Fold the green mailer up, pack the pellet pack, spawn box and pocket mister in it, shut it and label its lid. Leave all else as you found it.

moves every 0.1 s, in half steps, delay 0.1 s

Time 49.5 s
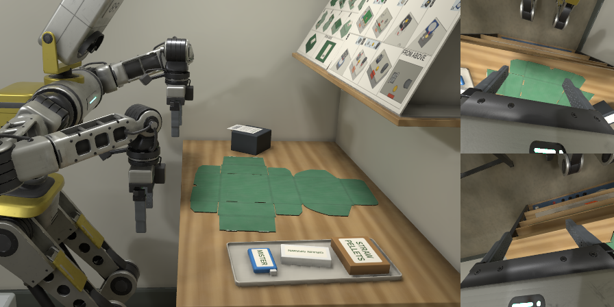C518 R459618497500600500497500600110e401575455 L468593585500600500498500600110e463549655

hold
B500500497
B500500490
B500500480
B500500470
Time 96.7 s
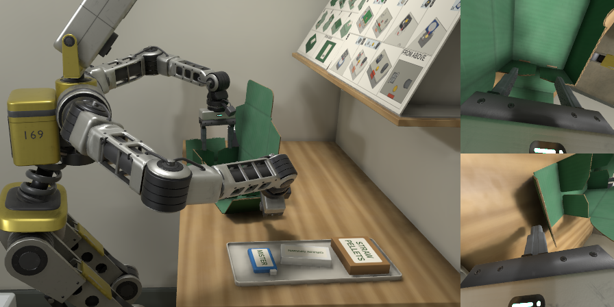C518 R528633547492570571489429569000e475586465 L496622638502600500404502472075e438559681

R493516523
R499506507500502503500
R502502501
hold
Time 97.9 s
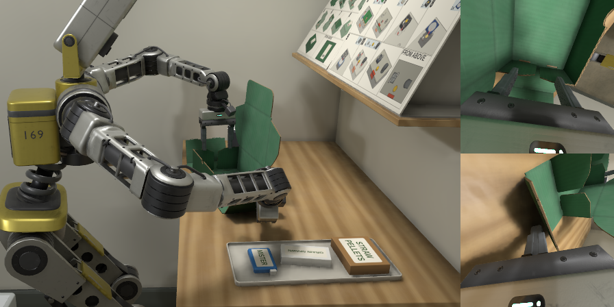C518 R526637553493566575497425566000e475589466 L496622638502600500404502472075e438559681

R494500526498500499500
R493490530496500499500
R494478529494500498510
R493468530493500496509
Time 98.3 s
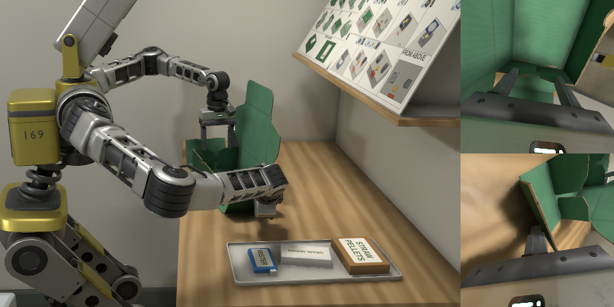C518 R525636557494567574496426567000e476589468 L496622638502600500404502472075e438559681

R490462533493500496520
R489460538494498498500
R489462541496498499507
R487468546
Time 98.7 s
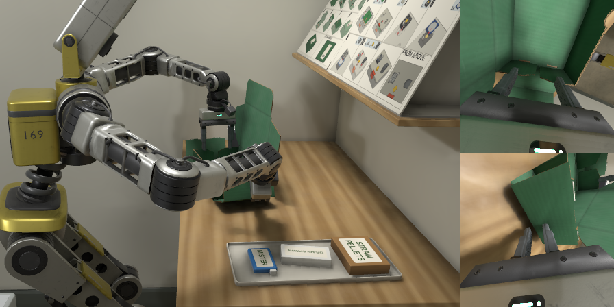C518 R523628563495571570494429571023e479586470 L496622638502600501404502472075e438559681

R486476551498500499507e522490524
R486482554497500497500e522488524
R486486554495502496511
R486492551489502491500
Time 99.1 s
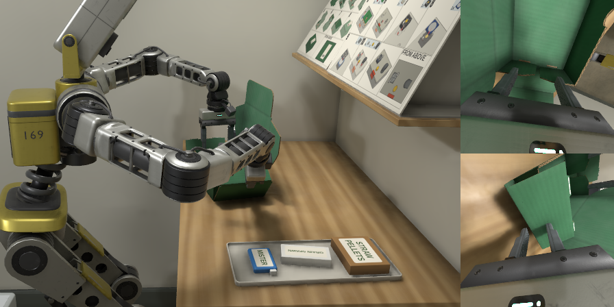C518 R519622574496572569493431572036e484584475 L496622638502600500404502472075e438559681

R488498545482500487508
R490502536476498485500
R491504529472498484509
R492506528469498481500
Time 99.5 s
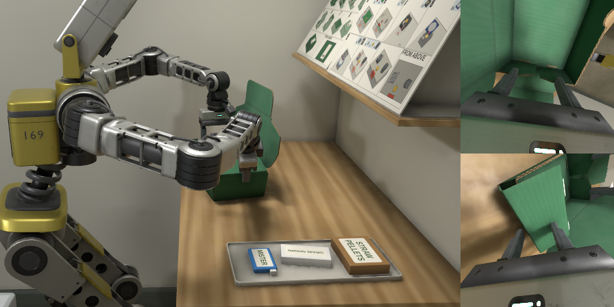C518 R516621583504580559487441580055e490580483 L496622638502600500404502472075e438559681

R494508526469498481507
R495510522473498482500
R497510519479498485500
R498506512488498490500
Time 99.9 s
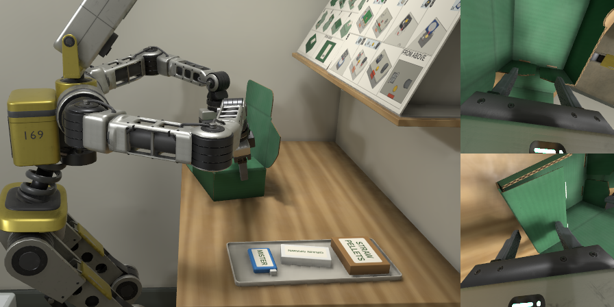C518 R514622589515590540479463590071e495575495 L496622638502600500404502472075e438559681

R500504506
hold
hold
hold
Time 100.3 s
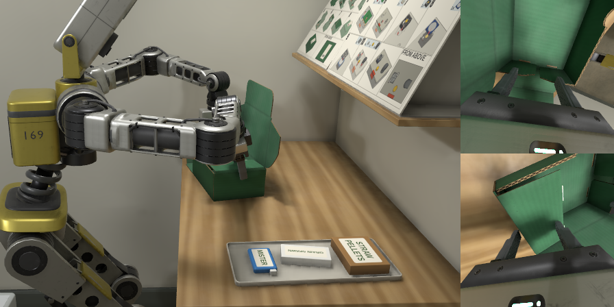C518 R514622590519591536476469592071e496574499 L496622638502600500404502472075e438559681

hold
hold
R502504501
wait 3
R502514501492500494496
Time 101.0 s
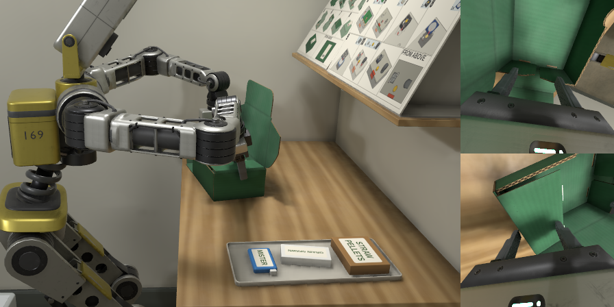C518 R514622590519591536476469592071e496574499 L496622638502600500404502472075e438559681

R503524500483500486485
R503536497476496485500
R501546498472494487474
R505546488472494490500
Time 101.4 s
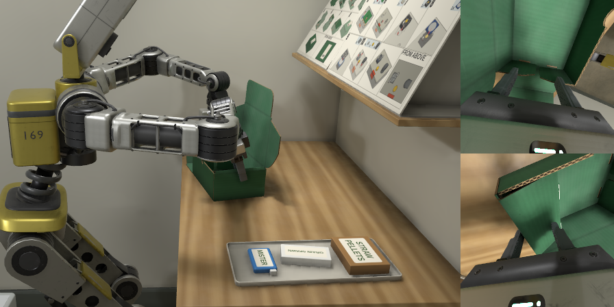C518 R514626589527593526474481595056e497574503 L496622638502600500404502472075e438559681

R503548487477494493479 L497526500
R508540481485496496500
R506536484494498500492
R504532485
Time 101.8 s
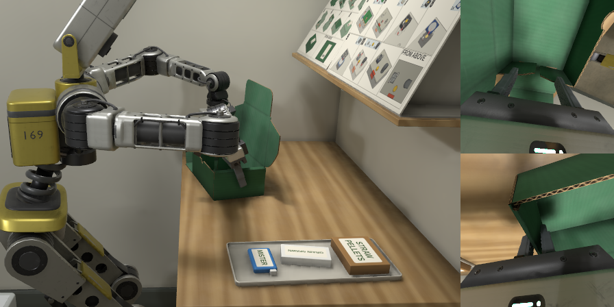C518 R516633586534593512469499595014e498573508 L496622638502600500404502472076e438559681

R503528490497502503497
R505522491
hold
hold
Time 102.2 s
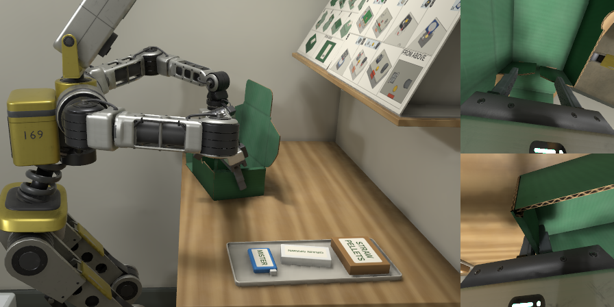C518 R516634585534593511469500595009e498574508 L496622638502600500404502472075e438559681

hold
hold
R505532494e500506497
R505540497497500503497
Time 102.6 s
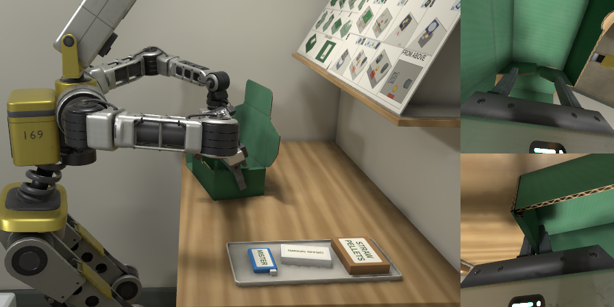C518 R516634585534593511469500595009e498574508 L496622638502600500404502472075e438559681

R507548495499500504504
R506554492
R508558488499500504500
R507548485
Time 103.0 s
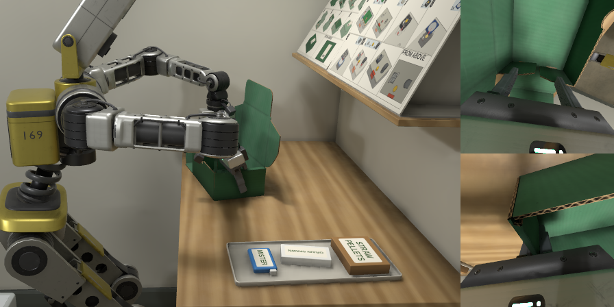C518 R516638585534593511468501595009e498575508 L496622638502600500404502472076e438559680

R506546484
R506546484
hold
hold
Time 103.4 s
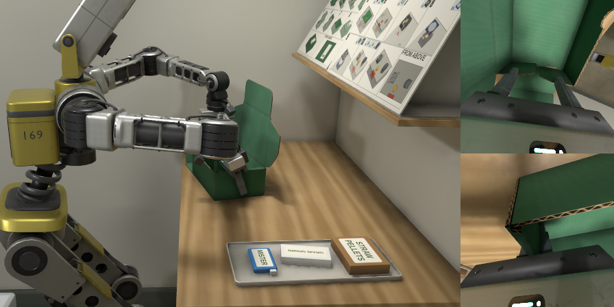C518 R516638585534593511468500595009e498575508 L496622638502600500404502472076e438560681

hold
hold
hold
hold
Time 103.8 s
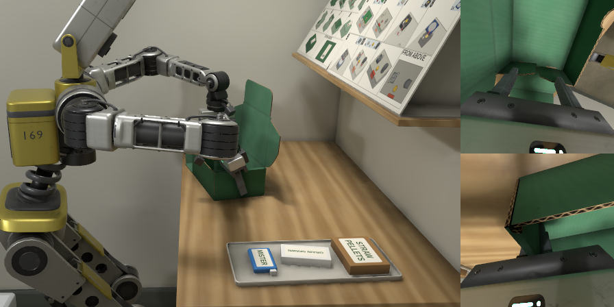C518 R516638585534593511468500595009e498575508 L496622638502600500404502472076e438560681

R507546482
hold
R508546481
hold
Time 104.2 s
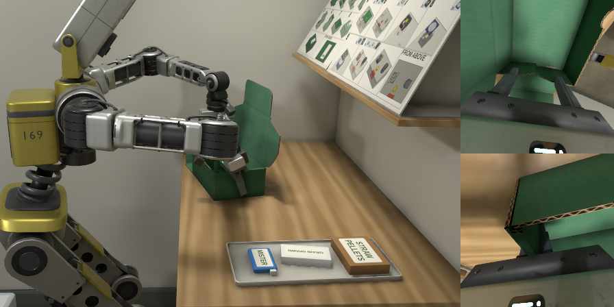C518 R516639585534593511468500595009e498576508 L496622638502600500404502472076e438560681

hold
R507546480
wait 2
R507536485 L496506507
R505526491 L493488515500500503490
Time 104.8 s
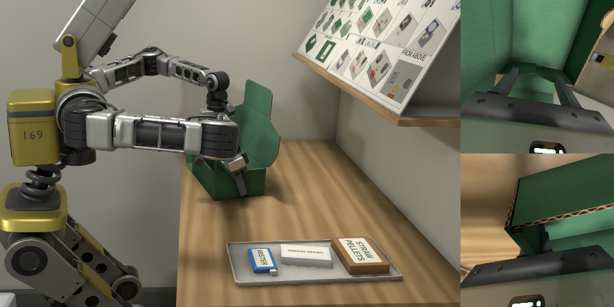C518 R516639585534593511468500595009e498576508 L496622638502600500404502472076e438560681

R504518495 L491470523500508500500
R501510498 L490460531498522496476
R502508501 L487470544498540493500e458488528
L483480554499552492484
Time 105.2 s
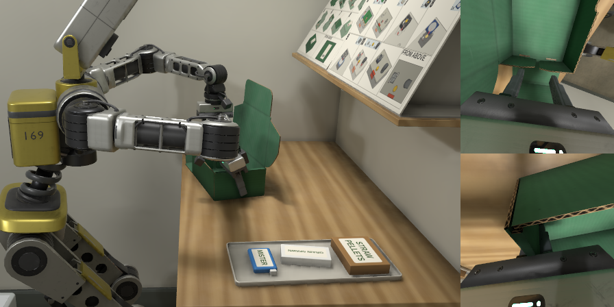C518 R516639585533594511467500595009e498576508 L494616642502600499402502480050e434558684

L483488557498558490500
L483494557498560487486
L483500557497560485500
L482504558499558483488
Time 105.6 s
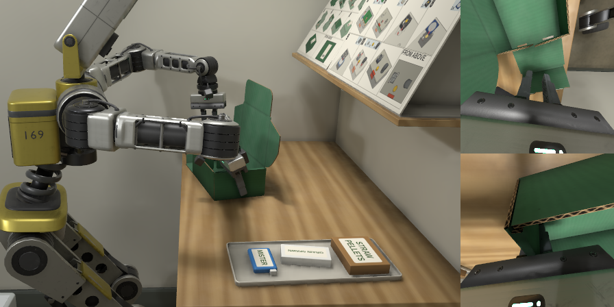C518 R516639585533594511468500595009e498575508 L490613655510599495403510522020e421559691

L485508558497558482500
L486510556496558481494
L486522554492556478500
L490534549487554476500
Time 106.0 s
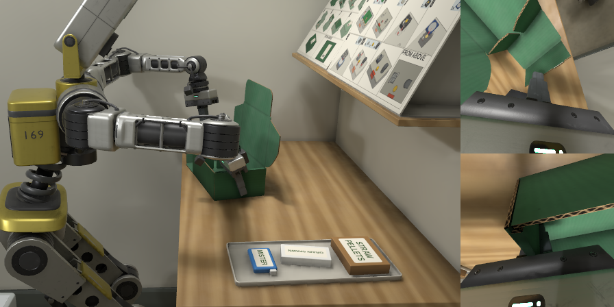C518 R516639585533594511468501595009e498575508 L486614667520597486424524561000e407565697

L495550537479548475500
L500562521477540475500
L506570500476526479500
L510570482475512484500e502520501
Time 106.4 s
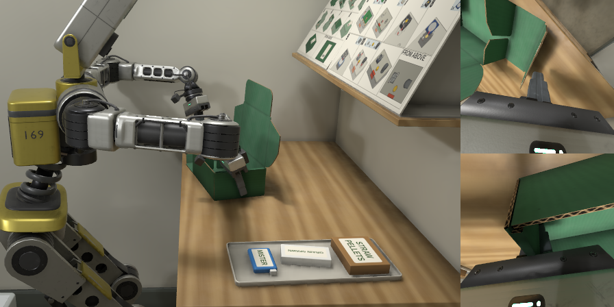C518 R516639585533594511468501595009e498575508 L484624675529589464457546578000e397572699

L512558473479500490500e504518498
L511542475487494497500e506512500
L506524484493494499500e506504500
Le503504500
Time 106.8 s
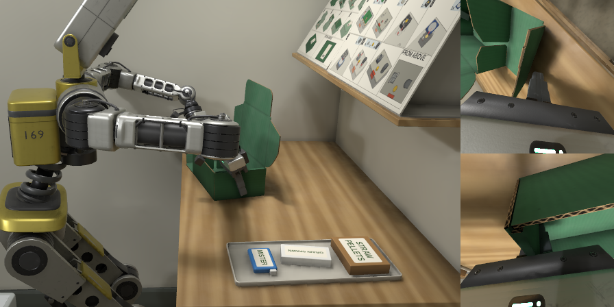C518 R516639585533594511468501595009e498575508 L486637670534580450463560571000e398576699

hold
hold
L504502485
L509502474500500500510
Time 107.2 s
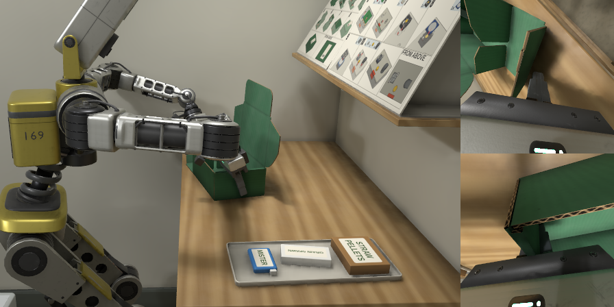C518 R516639585533594511468501595009e498576508 L487637670535579450463561570000e398576699

L512490471497500500507
L510476472496498499508
L510464469490498497500
L512458468484498497512
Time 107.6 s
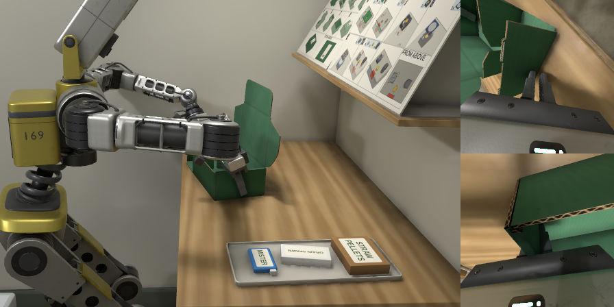C518 R516639585533594511468501595009e498576508 L489635664536578449462562568010e399576699

L513460463487498500500
R500506500 L516462456494500500504
L517470452500500500500
L519476450504498498512
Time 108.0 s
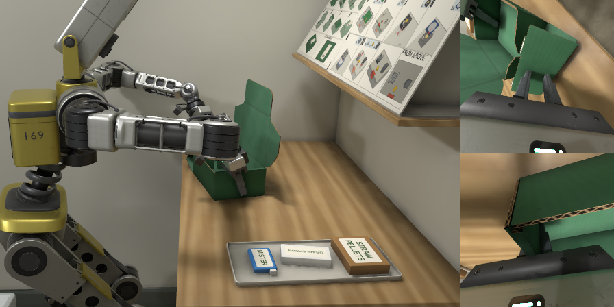C518 R516639585533594511468501595009e498576508 L491626656537573443462568563025e401575699

L517482449510498498500
L517488449518500500513
L515494455527502502500e547468488
L514498462531502503512
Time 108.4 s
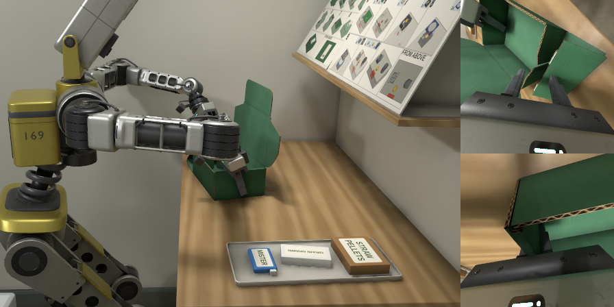C518 R516639585533594511468501595009e498576508 L495621645538577450462563568051e407572698

L513500466536502501500
L510504469536502501508
L511508475533502499500
L508508481527500499500
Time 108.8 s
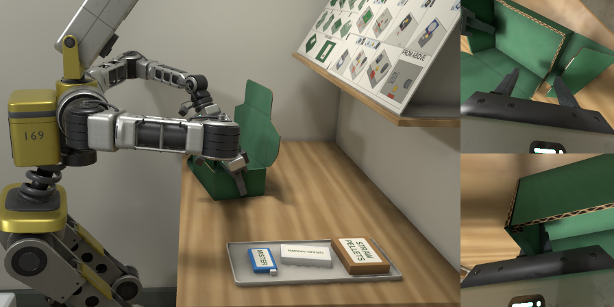C518 R516639585533594511468501595009e498576508 L498621637536589471463542583071e419565693

L503504490516500500500
L501502498506500500500
hold
hold
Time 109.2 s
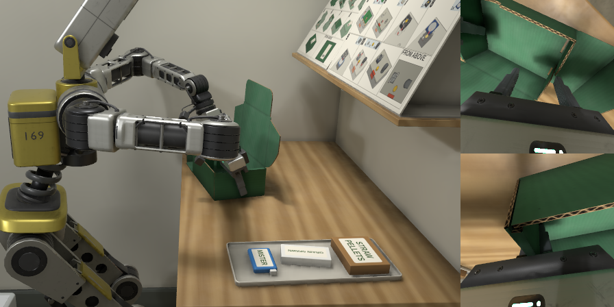C518 R516639585533594511468500595009e498576508 L499622634537591483463531588071e425562690

hold
hold
L500502500
hold
L501502498
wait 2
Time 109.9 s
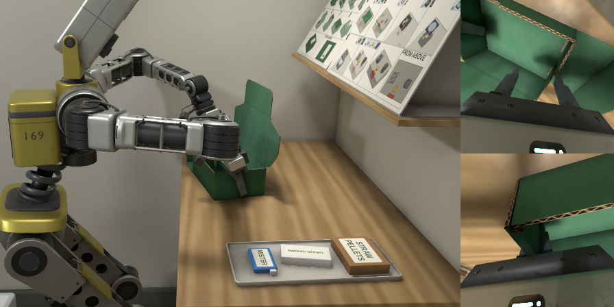C518 R516639585533594511468501595009e498576508 L499622634537591483463531588071e425562690

hold
L496478515494508500490
L490456531490516502479
L484452552492518504500
L477462570495516506493
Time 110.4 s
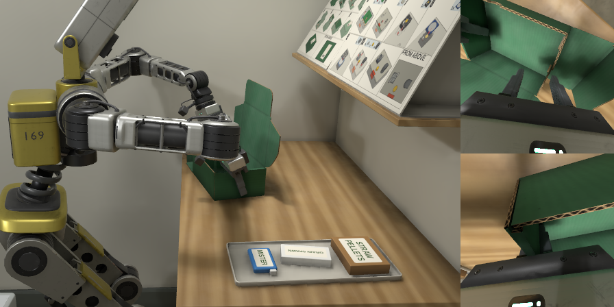C518 R516639585533594511468501595009e498576508 L498618637535591478468534588050e420562692

L472480586501510508500
L470498595505504510497e453502515
L471516590506500508500e458504512
L475530576506496505500
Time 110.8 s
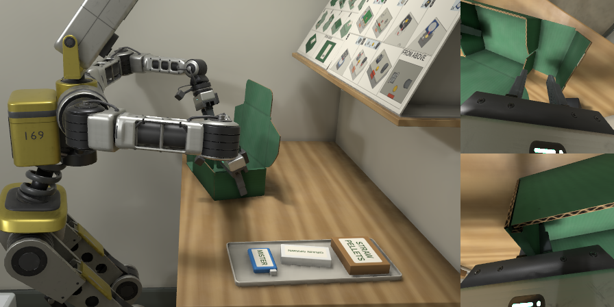C518 R516639585533594511468500595009e498575508 L492613656528592474473533591040e409563696

L484546550505494504500
L493552523502496504496
L500546503
L502536494502498501490
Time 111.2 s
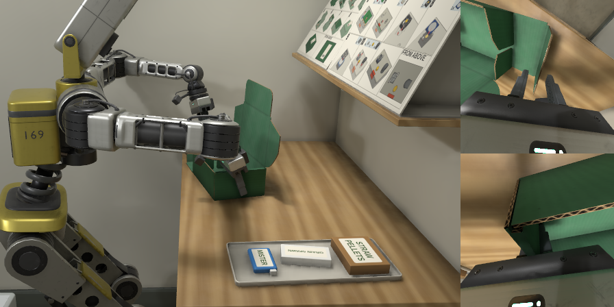C518 R516639585533594511468501595009e498575508 L488621667526594478470530591036e404566698

L502520494
L501506498500500500484
L501500498
L500500500500500500490
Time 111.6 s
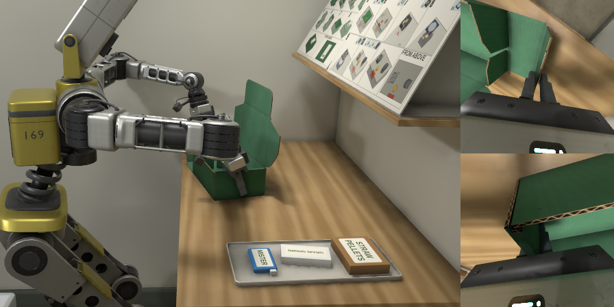C518 R516639585533594511468500595009e498575508 L488626666525594478469529591010e405567698

hold
hold
hold
L502486494504500501500
L505470488510500503500
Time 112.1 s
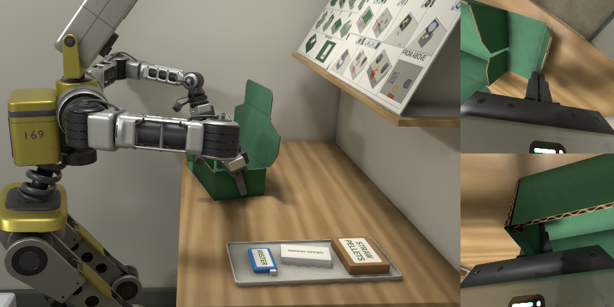C518 R516639585533594511468500595009e498575508 L488626666525594478469529591002e405567698

L508458481513500503500
L509454474513500503500
L512454468513500503500e533466486
L514458462510500503500
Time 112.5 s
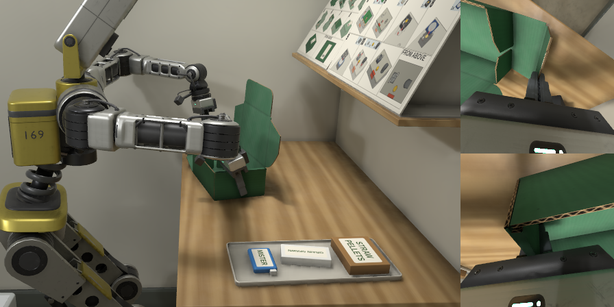C518 R516639585533594511468500595009e498575508 L489618663522597489468518593002e410563696

L515464460509500502500
L514470459506500502500
L514476462504500501500
L510484469
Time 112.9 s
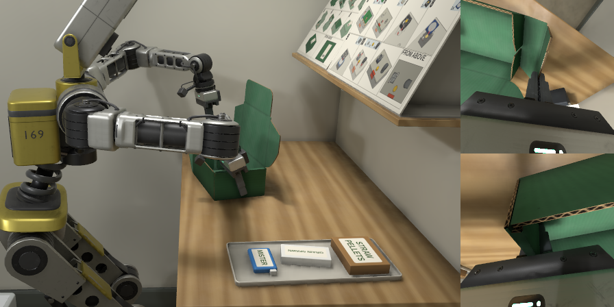C518 R516639585533594511468501595009e498575508 L492610656519598498468508594002e419556692

L503500490
L497516513
L492528528494500498500
L490532531493500496500
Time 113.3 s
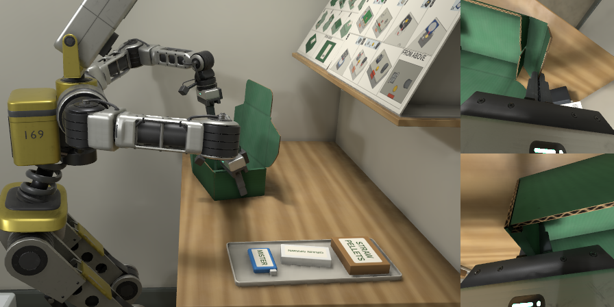C518 R516639585533594511468501595009e498575508 L492609654518598500468506595002e420555691

L494532526491500498500
L495526522491498498523
L497514513488496495500
L501504508485492496540
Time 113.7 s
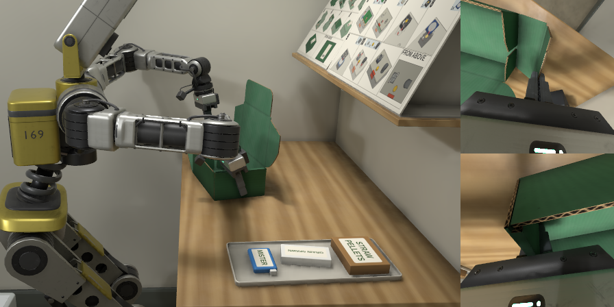C518 R516639585533594511468501595009e498575508 L490614660520598495468511594002e414560694

L503500505480490496540
L503502503475488495540
L505512497470490493540
L508518488467494490540
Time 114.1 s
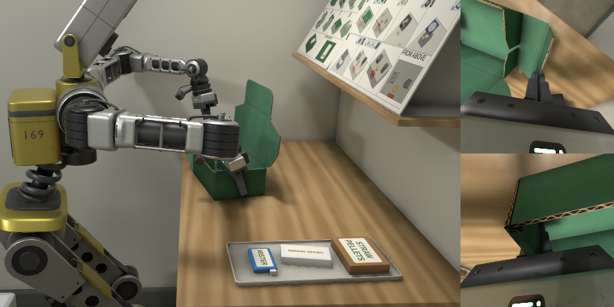C518 R516639585533594510468501595009e498575508 L490615662524596483465525590005e409563696

L506520490465498489540
L505520491465500489540
L504518495467498490529
L501518498468498488522
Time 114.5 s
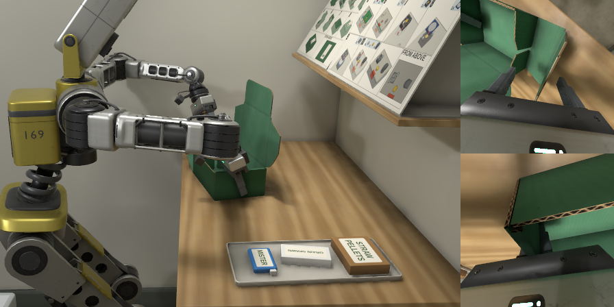C518 R516639585533594510468501595009e498575508 L491619659532586460466550580085e404569698

L502518501468500488500
L499516504468500488503e482520503
L500512506472500490500e486516501
L500512506475500492500e492514501
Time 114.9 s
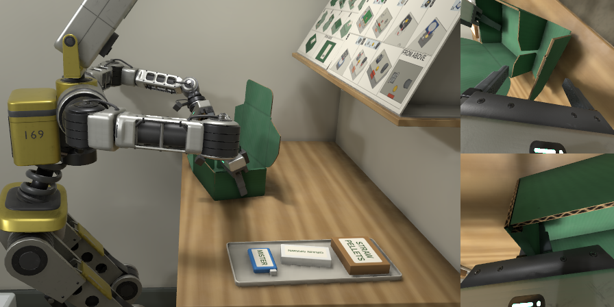C518 R516639585533594510468501595009e498575508 L491623659539570440471571564110e399574699

L500508503485500496500
hold
hold
hold
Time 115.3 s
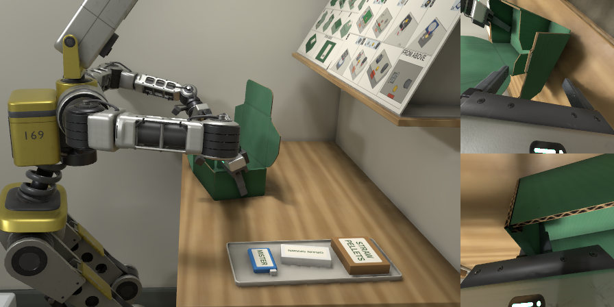C518 R516639585533594510468501595009e498575508 L491624660541561433474579556110e398576699

L502502488493506499500
L505502478483514499500e518538494
L509500471481514497500e519550493
L509498468484508497500e514540493
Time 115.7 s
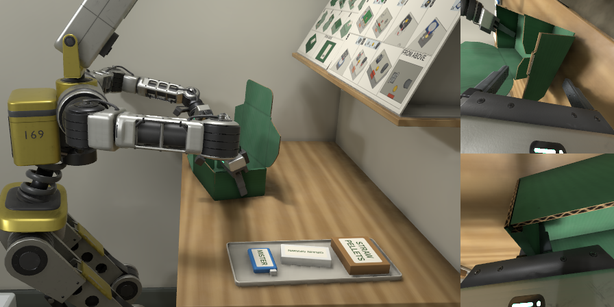C518 R516639585533594510468501595009e498575508 L492624657537556426478583551110e400580698

L511480465491504498500e511518496
L513468466496502499500
L512460468
L511460465
